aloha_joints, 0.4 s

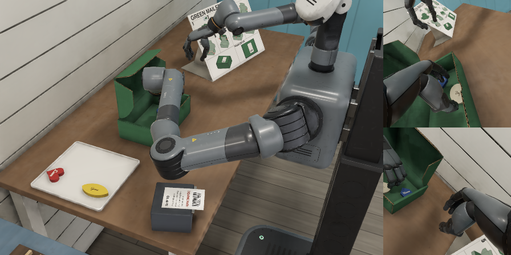R joints 19 98 -15 129 73 -54 41, 542 -301 955, 6 2 -100, 98 18 6, 31, tips 17 23 123, 26 70 124, 6 71 125, -15 71 121. L joints 62 41 -59 104 77 -61 -6, 550 -51 848, 0 1 -100, -26 97 1, 64, tips 17 -6 124, 27 -87 125, 6 -87 125, -16 -87 121. Torso joints 544. Base. Camera -11 1026 1682, 32 -74 -60, -92 -40 1
[1.079, 0.707, -1.023, 1.807, 1.347, -1.056, -0.100, 0.66, 0.017, -0.006, 0.124, 0.027, -0.087, 0.125, 0.006, -0.087, 0.125, -0.016, -0.087, 0.121, 0.328, 1.713, -0.269, 2.259, 1.280, -0.936, 0.720, 0.32, 0.017, 0.023, 0.123, 0.026, 0.070, 0.124, 0.006, 0.071, 0.125, -0.015, 0.071, 0.121, 0.544, 0.000, 0.000, 0.000]

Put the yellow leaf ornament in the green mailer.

[1.096, 0.847, -0.893, 1.858, 1.601, -1.203, -0.174, 0.67, 0.017, -0.006, 0.124, 0.027, -0.087, 0.125, 0.006, -0.087, 0.125, -0.016, -0.087, 0.121, 0.331, 1.712, -0.269, 2.260, 1.281, -0.938, 0.720, 0.33, 0.016, 0.023, 0.123, 0.026, 0.070, 0.124, 0.006, 0.071, 0.125, -0.015, 0.071, 0.121, 0.544, 0.000, 0.000, 0.000]
